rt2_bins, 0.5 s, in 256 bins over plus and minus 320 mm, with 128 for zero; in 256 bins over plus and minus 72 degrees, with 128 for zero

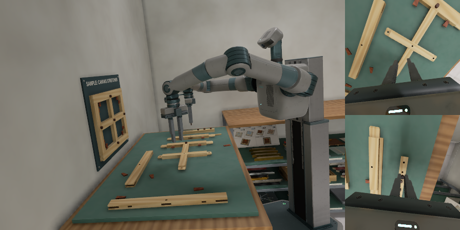R 505 -372 946, 1 0 -100, -30 -95 0, 12. L 708 130 974, 0 0 -100, -94 -35 0, 33. Base. Camera 927 1334 1314, -17 -97 -17, -97 19 -12

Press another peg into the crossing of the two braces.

0 128 128 128 128 128 128 255 128 128 128 128 128 128 189 128 129 128
